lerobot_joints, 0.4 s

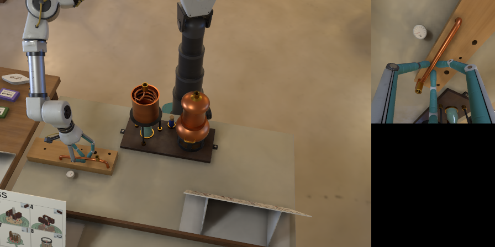R joints 45 81 -90 71 -67 45 4, 363 -572 81, 4 16 -99, -89 46 3, 15, tips 0 -14 199, 11 7 199, -11 7 199. Torso joints 485. Base. Camera 1236 -505 1365, -57 23 -79, 31 95 6
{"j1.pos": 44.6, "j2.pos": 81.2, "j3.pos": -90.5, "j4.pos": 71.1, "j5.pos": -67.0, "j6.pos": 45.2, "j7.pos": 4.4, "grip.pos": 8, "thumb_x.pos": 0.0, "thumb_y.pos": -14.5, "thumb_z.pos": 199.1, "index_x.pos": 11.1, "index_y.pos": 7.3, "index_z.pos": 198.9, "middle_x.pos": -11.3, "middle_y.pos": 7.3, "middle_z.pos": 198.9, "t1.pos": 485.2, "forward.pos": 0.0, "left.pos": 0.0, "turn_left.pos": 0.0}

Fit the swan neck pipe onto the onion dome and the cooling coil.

{"j1.pos": 45.0, "j2.pos": 81.7, "j3.pos": -90.2, "j4.pos": 71.7, "j5.pos": -67.5, "j6.pos": 45.9, "j7.pos": 4.9, "grip.pos": 0, "thumb_x.pos": 0.0, "thumb_y.pos": -11.5, "thumb_z.pos": 197.8, "index_x.pos": 9.9, "index_y.pos": 5.0, "index_z.pos": 198.3, "middle_x.pos": -9.2, "middle_y.pos": 4.7, "middle_z.pos": 197.6, "t1.pos": 485.2, "forward.pos": 0.0, "left.pos": 0.0, "turn_left.pos": 0.0}
